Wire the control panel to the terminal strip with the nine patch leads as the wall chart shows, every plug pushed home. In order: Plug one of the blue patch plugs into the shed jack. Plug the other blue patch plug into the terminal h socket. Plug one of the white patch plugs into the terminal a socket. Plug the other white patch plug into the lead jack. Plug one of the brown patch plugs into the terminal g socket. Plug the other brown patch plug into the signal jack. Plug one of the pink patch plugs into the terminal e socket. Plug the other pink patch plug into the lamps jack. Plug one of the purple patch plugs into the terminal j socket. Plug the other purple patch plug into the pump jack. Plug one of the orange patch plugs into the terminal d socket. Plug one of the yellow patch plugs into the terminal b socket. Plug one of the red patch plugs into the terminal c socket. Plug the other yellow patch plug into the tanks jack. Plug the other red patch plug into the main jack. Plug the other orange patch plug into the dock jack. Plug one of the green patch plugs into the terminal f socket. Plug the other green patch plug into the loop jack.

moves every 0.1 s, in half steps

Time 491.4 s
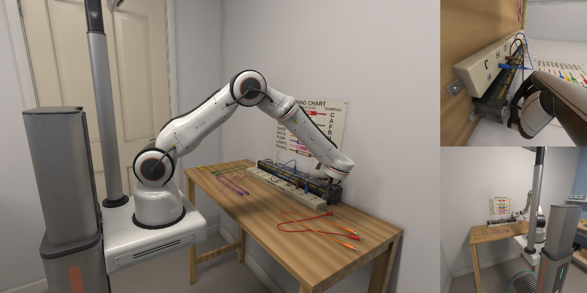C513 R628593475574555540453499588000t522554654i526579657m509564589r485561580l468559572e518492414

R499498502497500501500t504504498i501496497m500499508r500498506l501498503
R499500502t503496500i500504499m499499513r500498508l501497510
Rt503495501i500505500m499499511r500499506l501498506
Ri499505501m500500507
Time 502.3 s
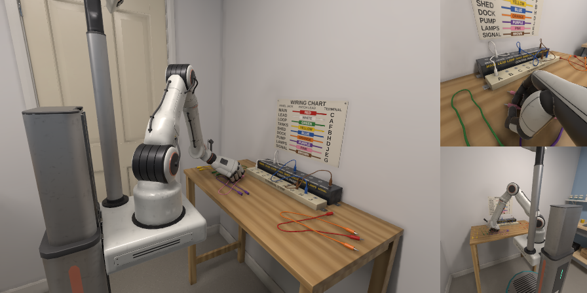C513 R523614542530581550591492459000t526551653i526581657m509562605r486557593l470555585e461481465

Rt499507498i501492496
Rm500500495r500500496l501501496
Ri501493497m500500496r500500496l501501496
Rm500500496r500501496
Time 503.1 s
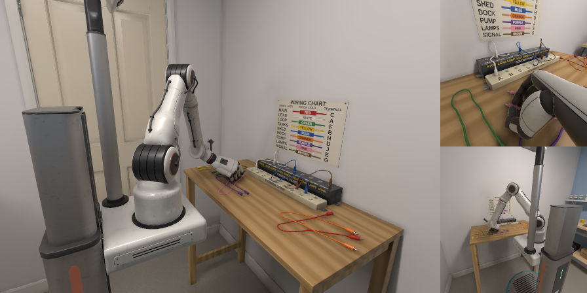C513 R523614542530582550591492459000t526552654i526579656m510562593r486558583l469558575e461481465

R503464495499494495500
R510442492495482490500m500502498r499502498l500501498
R521432485488470481500t501504499i501496499m500502498
R535438477482462475500m500501499
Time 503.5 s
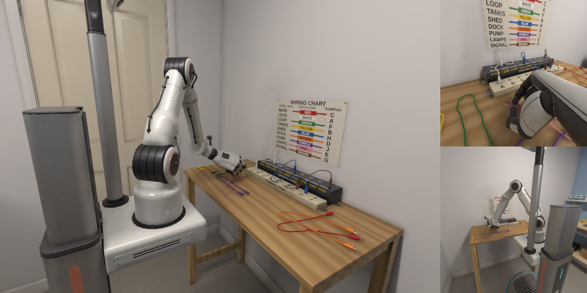C513 R526603541530582549594482471000t524552654i526579656m510564589r485560580l469560573e461475457

R541452471480458472500i501495498r500501500
R542462469478458470500t501505498i501494497
R542466469475458471500t501506497
R541470471474460470500t500507496i501493496
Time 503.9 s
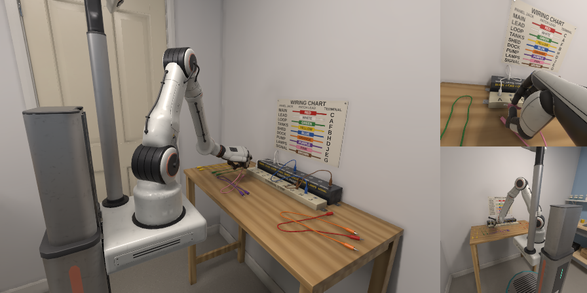C513 R535595534533584544592460507000t525552655i526578657m510564589r486561580l469560572e464470446

R541474471475460468500t500508496
R538478472476460469500
R538478472476462469500r500501499
R538478472475462468500
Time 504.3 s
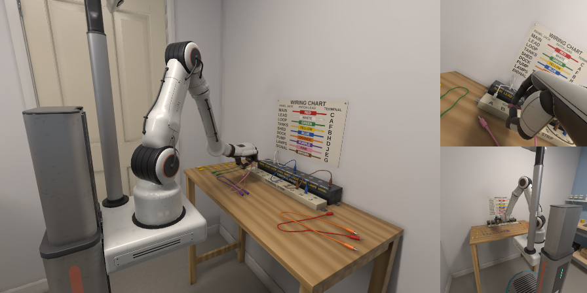C513 R543590528540584538573446542000t524552654i526578657m510564589r486561580l469560572e468467439

R538480472473462467500
R538482472475464468500
R537482473476464467500
R537484473476464467500
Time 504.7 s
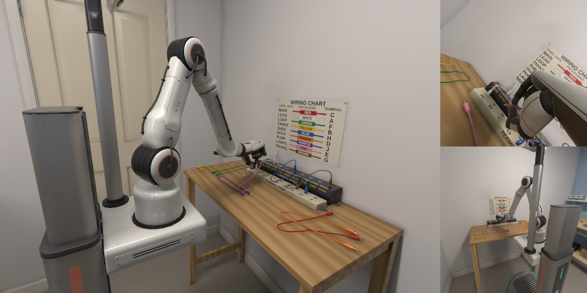C513 R552586522551580533542444571000t524552654i526578657m510564589r486561579l469560572e472466432

R540486473474464466500
R540486473473464467500
R541488471473466467500
R539490470474466466500
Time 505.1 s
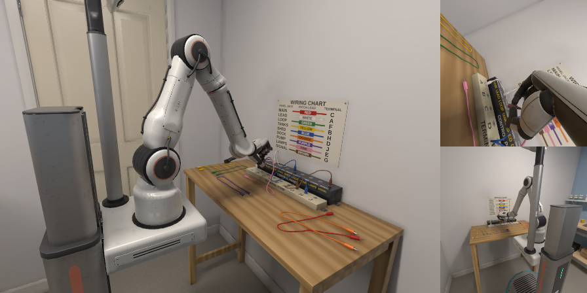C513 R561583517562572532507454589000t524552654i526578657m510564589r486561579l469560572e476466428

R541492471472466465500
R544494470471466466500
R548496471471466466500
R555506470471466466500
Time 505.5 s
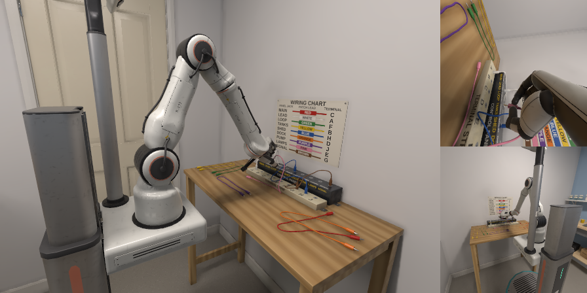C513 R571581510571561535473478594000t524552654i526578657m510564589r486561579l469560572e480467425

R558520477472468469500
R549538492477476479500
R532552505486484489500
R515550507
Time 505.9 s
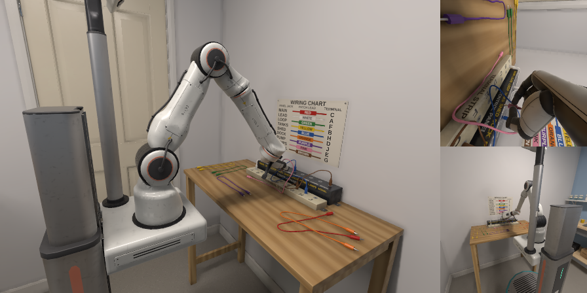C513 R582589509574555540453499588000t524552654i526578657m510564589r486561579l469560572e491472427

R503536502
R497518498
R497504498500500500500t501507497
Rt501505498i501495498
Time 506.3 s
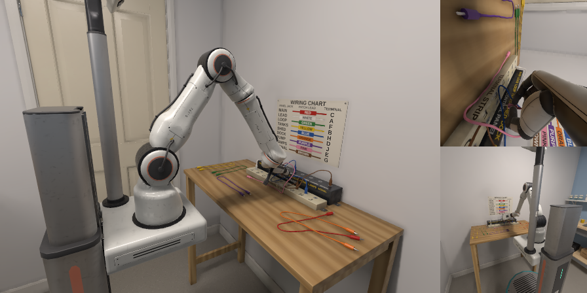C513 R583594509574555540452500588000t524552654i526578657m510564589r486561579l469560572e495475428

Rt501504499i501496499m500500501r500500501
Ri501496498l501499501
Rm500500502
Rr500499501l501499501
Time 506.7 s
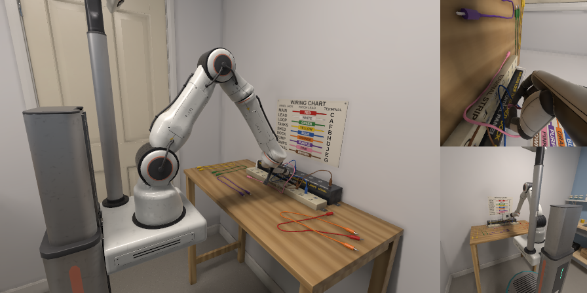C513 R583594509574555540452500588000t524551655i526578657m510564590r486561580l469559573e495475428

R497498498
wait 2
R498498499
hold
R497502501
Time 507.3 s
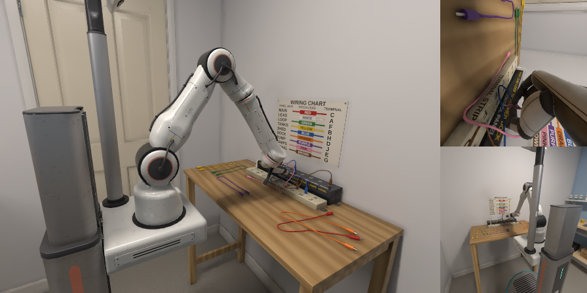C513 R582594509574555540452500588000t524551655i526578657m510564591r486560581l469558573e495475428

R498510503
R498516503
R497516501
R498514499
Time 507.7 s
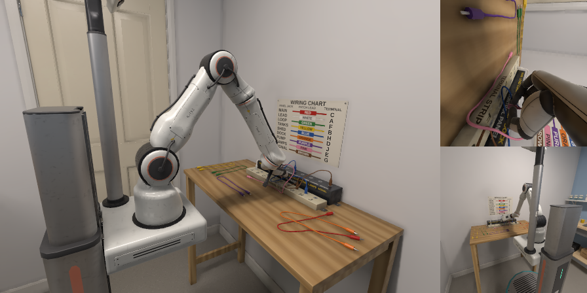C513 R582598510574555540452500588000t524551655i526578657m510564591r486560581l469558573e497476430

R498512499
R498508499
R498504499
R499504497
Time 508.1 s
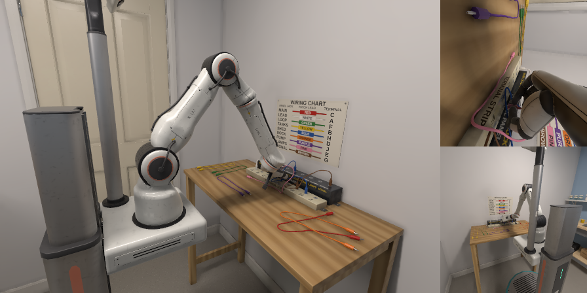C513 R582600510574555540452500588000t524551655i526578657m510564591r486560581l469558573e498478430

Rt501505498
Rt501506498i501495498m500500499r499501499
Rt501507497i501494497l500501499
Ri501493497
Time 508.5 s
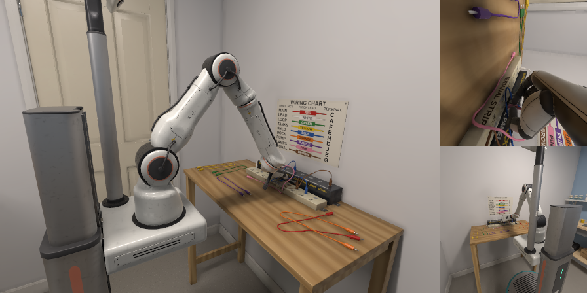C513 R582600510574555540452500588000t524552655i526579657m510564590r486561580l469559573e498478431

Rt502511495i502490494
R499502497t502513494i502488493
R499504497m500500499
R501506498r500501499
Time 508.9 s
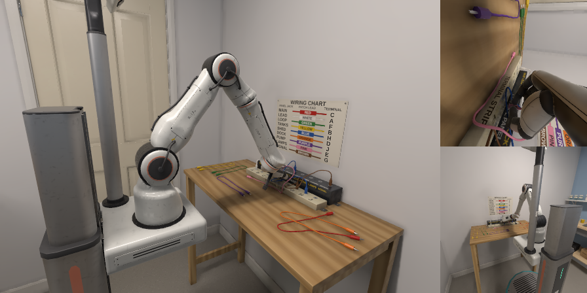C513 R582600510574555540452500588000t524552655i526579657m510564590r485561580l469559573e499478431

R501506498
hold
hold
hold
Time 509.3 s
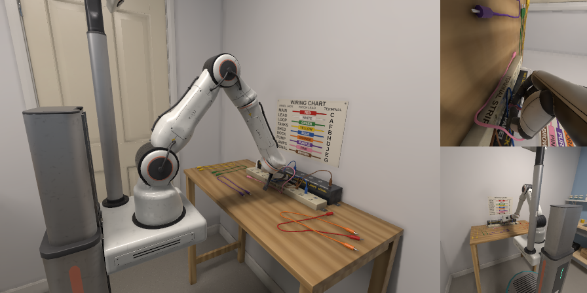C513 R583601510574555540452500588000t524552655i526578657m510564589r486561580l469559572e499478431

R498500496502500501500t503518491i504483490
R496500495503500502500t504522488i505479487
R498502496505502503500
R498506496
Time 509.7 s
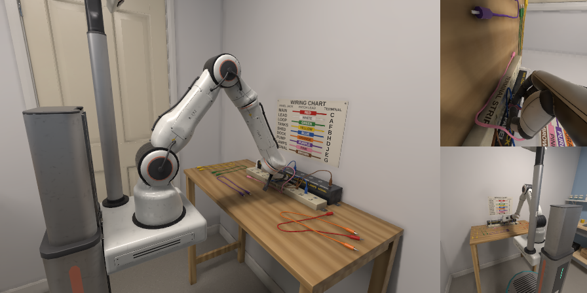C513 R583601510573555541453497588000t524552655i526578657m510564589r486561580l469559572e500479431

R498510496502500501500t504523488i505478486
R499512497
R498512496
R496512495
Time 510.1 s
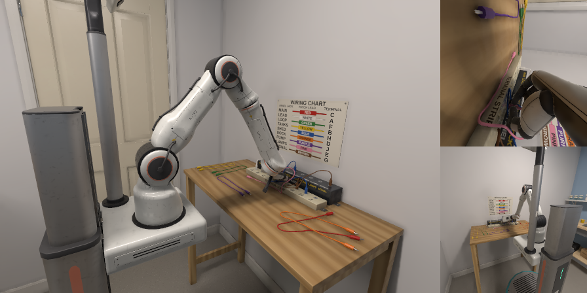C513 R583602510573554541453496588000t523553655i526579657m510564589r486561580l469559572e501479431

R497516493
R499520495
R499522497
R499522497
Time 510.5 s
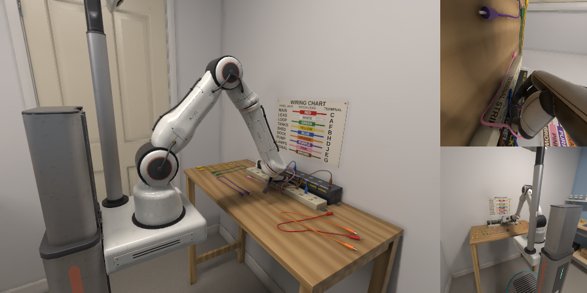C513 R583603509573554542453496588000t521553654i526579657m510564589r486561580l469559572e502480431

hold
R499520497
hold
hold
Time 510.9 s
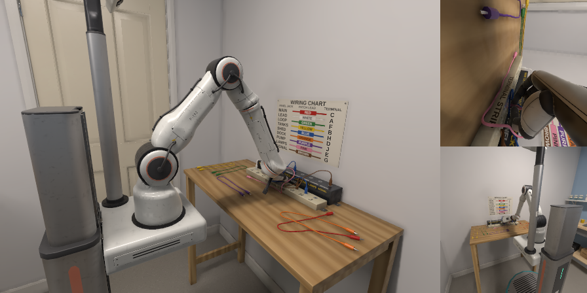C513 R583603509573554542453496588000t520553654i526579657m510564589r486561580l469559572e502480431

R498508499495500501500
R499500502490500501500t507521489i505478486
R499498502t506516492i503484490m500499503r500499502l501499502
Rt504505497i501496496m499499508r500498504l501498504
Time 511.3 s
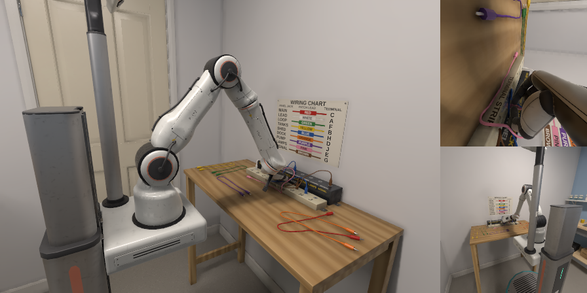C513 R583603509573556539453500588000t521553654i526579657m510563591r486561581l469559574e500479431

Rt503497500i499504499m499499513r500497512l501497510
Rt503496500i499506499m499499511r500497510l501498506
Rt502496501i499506500m500500507
Rt502497501r500500503l500500502
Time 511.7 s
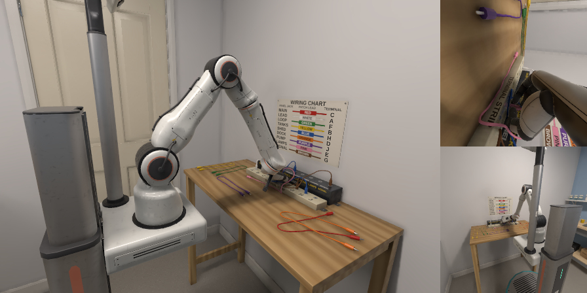C513 R583603510573556539453500588003t524549654i525585656m509562604r486557592l470556581e500479431

Rt501498501m500500502
Ri500501501r500500502l500500503
R498492499
R498484499t500501500l501499501
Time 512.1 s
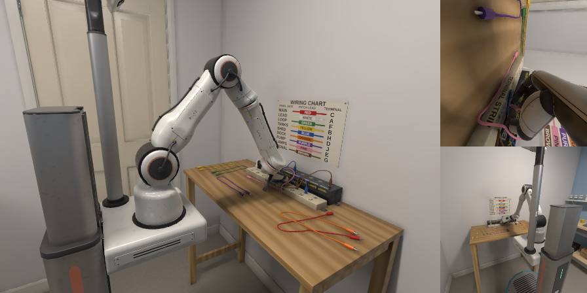C513 R583603510573556539453500588005t525548655i525586657m509561605r486557594l469556584e500479431

R501468498t500505498i501497498m500500499r500500498l501500499
R505458499t500507497i501494497m500499495r500500496l501501496
R504468498t500507497i501493497r500500496l501501496
Rt499497501i499501501m500501502r500500502l500499502
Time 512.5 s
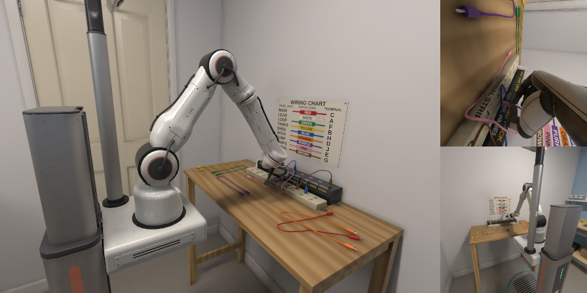C513 R583596510573556539453500588000t525555652i526580654m509561601r486557590l470557580e496476429

Rm500500503r500500503l500500502
Rt499498502i499500502m500501504r500500503l500499503
R498498499t500504501i500496501
Rt500506500i501495500
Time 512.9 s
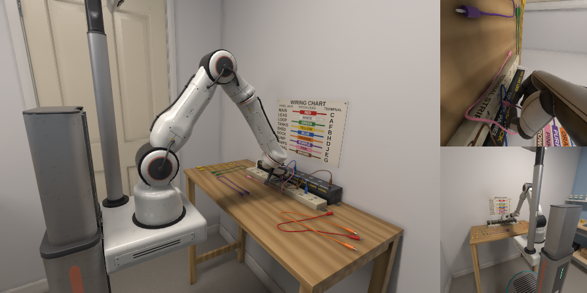C513 R583596510573556539453500588000t524553655i526581657m509561605r486557594l470555584e496476429

Rt500505500i501495500
Rt500504500i501495500
Rt500498500i500499500
Rt501507496i501491495m500500498r500500498l500501499
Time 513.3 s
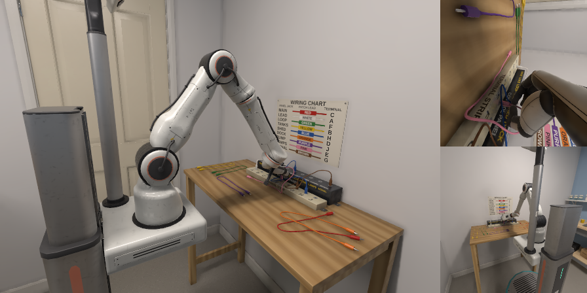C513 R583596510573556539453500588000t524555655i526578657m509562605r486557594l470555584e496476429

R498500499t502516491i503484490m500499495r500500496l501501497
Rt503522488i504479487r500500496l501501496
Rm500500495r500500496l501501496
R499502497m500500495r500500496l501501497
